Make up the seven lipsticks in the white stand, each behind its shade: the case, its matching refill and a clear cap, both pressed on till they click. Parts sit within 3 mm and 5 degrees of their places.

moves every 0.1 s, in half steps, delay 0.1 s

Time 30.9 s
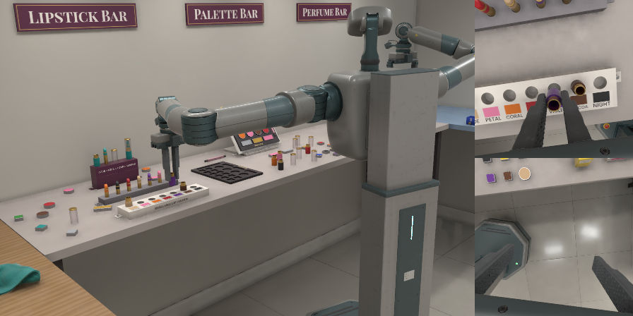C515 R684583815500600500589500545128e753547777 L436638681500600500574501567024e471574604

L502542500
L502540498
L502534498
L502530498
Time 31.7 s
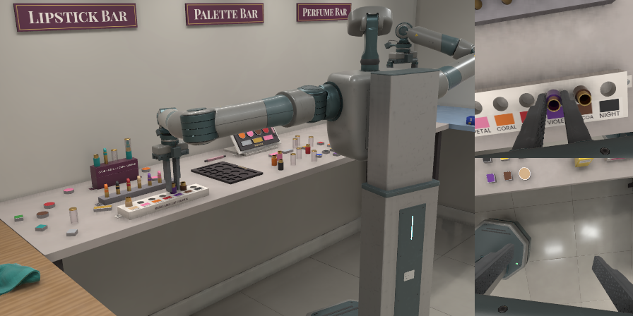C515 R684583815500600500589500545128e753547777 L437648681500600500574500567024e471573604

hold
hold
L502502498500500498500
L502498498
hold
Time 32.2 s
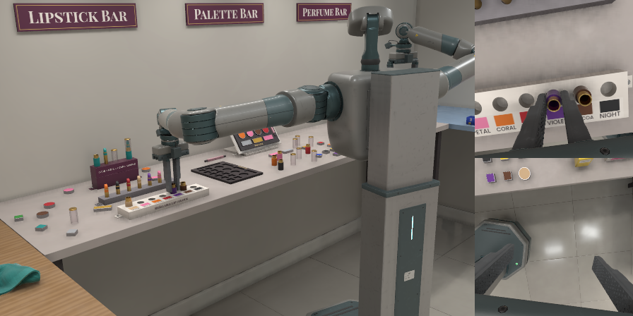C515 R684584815500600500589500545128e753547777 L437648681500600500574500567024e471573604

hold
L504502500
L504506500
L504508500
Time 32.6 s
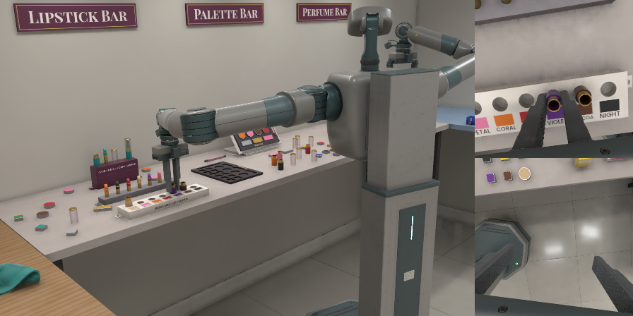C515 R684583815500600500589500545128e753547777 L437648681500600500574500567024e471573604

hold
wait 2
L500502498
L498498498
hold
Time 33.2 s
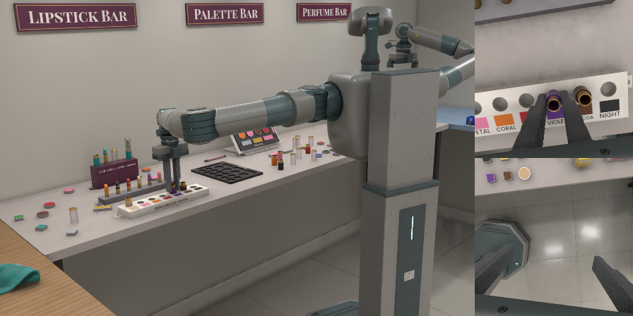C515 R684583815500600500589500545128e753547777 L437648681500600500574500567024e471573604

hold
L500502498
L500506500
hold
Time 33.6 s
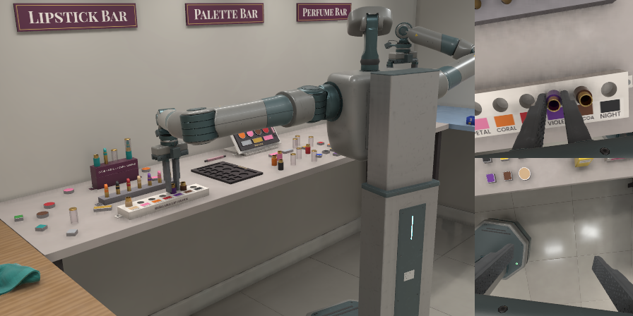C515 R684583815500600500589500545128e753547777 L436649681500600500575500567024e471573604

hold
hold
L500500498500500500512
hold
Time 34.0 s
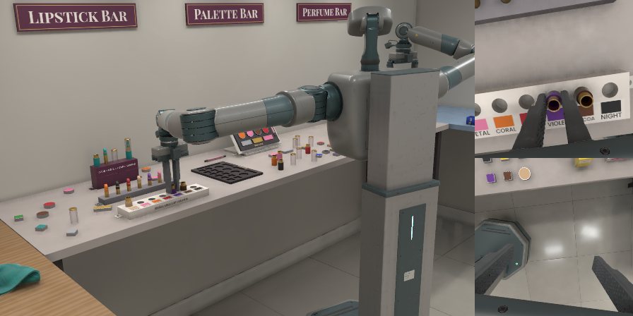C515 R684583815500600500589500545128e753547777 L436649681500600500574500567024e470573604

hold
L502498498
L502494498
L502470498
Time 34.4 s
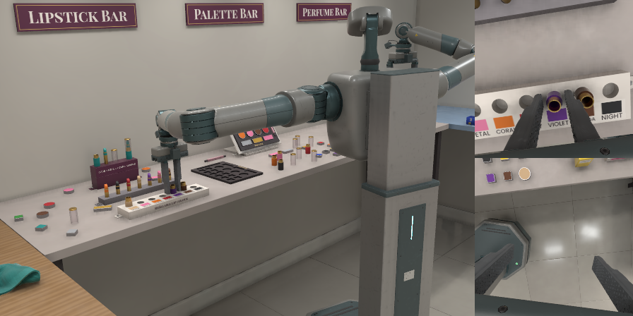C515 R684583815500600500589500545128e753547777 L436650681500600500575500567036e470573604

L502440500
L506402503e500506502
L513380510
L538390535
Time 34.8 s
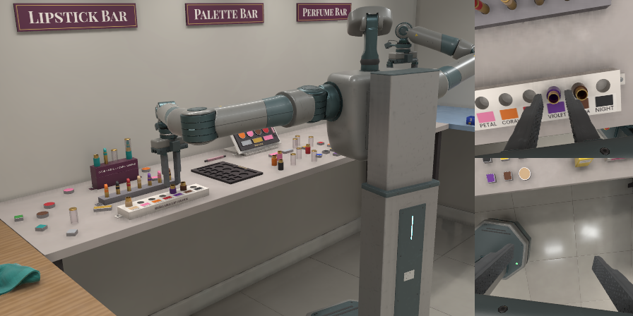C515 R684583815500600500589500545128e753547777 L436640682500600500574500567036e471573604

L567416564
L590448589
L602472603
L608488608
